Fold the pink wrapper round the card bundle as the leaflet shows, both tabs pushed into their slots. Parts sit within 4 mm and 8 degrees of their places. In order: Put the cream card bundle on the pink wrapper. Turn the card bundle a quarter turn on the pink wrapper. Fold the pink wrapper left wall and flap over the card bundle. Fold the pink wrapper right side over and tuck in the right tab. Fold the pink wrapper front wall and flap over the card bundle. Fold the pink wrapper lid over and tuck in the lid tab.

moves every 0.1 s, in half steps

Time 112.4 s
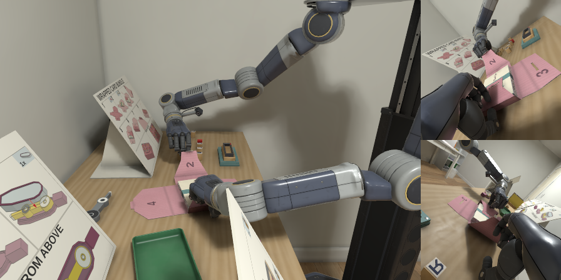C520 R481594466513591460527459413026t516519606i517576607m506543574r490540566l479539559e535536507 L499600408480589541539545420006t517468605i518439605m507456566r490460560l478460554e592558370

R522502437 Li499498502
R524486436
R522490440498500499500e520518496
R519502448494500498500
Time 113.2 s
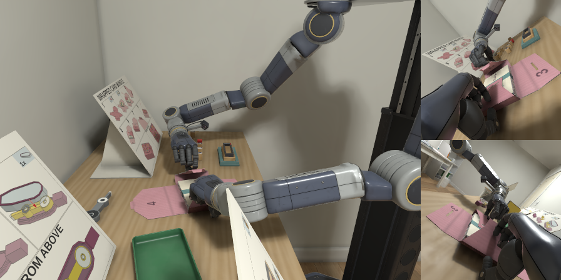C520 R488596446517584448525445420026t516519606i517575607m506544574r490540566l479539559e540544501 L499600408480589541539545420005t517467605i518439605m507456566r490460560l478460554e592558370

R503510497472500492500
R502508494480500493500
R505504488498500499500
R507506485515500505500 Lt500499500
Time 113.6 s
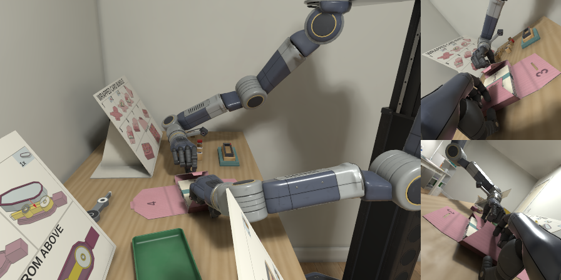C520 R488597445519578440524437426026t516519606i516575608m506544574r490540566l479539559e536542497 L499600408480589541539545420005t517467604i518439605m507456566r490460560l478460554e592558370

R510504485520500507500
R509502484522500508500i500499500
R507500482525500508500 Lt501500500
R507500485522500505500e514502515
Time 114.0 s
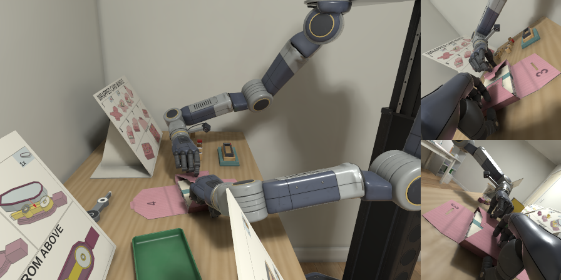C520 R489598441514589456527454415026t516518606i516575608m506544574r490540566l479539559e542546500 L499600408480589541539545420005t517467605i518438605m507456566r490460560l478460554e592558370

R505498491510500503500
R503498497503500503500
Ri500500499
hold
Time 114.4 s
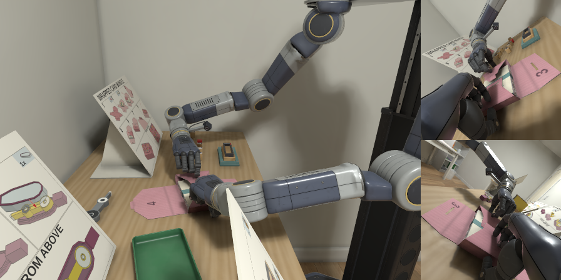C520 R489598441513590459528457414026t516518606i516575608m506544574r490540566l479539559e543546501 L499600408480589541539545420005t517467605i518439605m507456566r490460560l478460554e592558370

Ri500501499
hold
R503500497
hold
